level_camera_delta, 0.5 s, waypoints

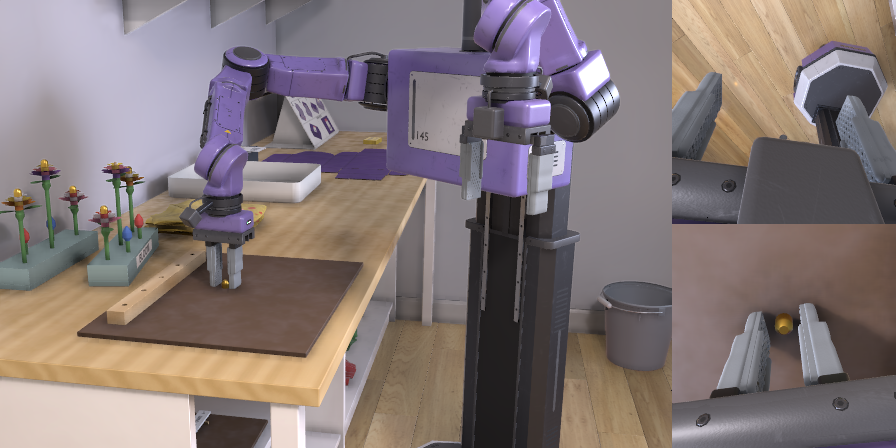R -194 461 1361, 0 100 0, -95 0 33, 26. L 210 230 1003, 0 100 0, -64 0 77, 94. Base. Camera 484, 0 26 97, 100 0 0

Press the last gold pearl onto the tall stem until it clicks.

R499485500500500500481 L500500500 B500500500
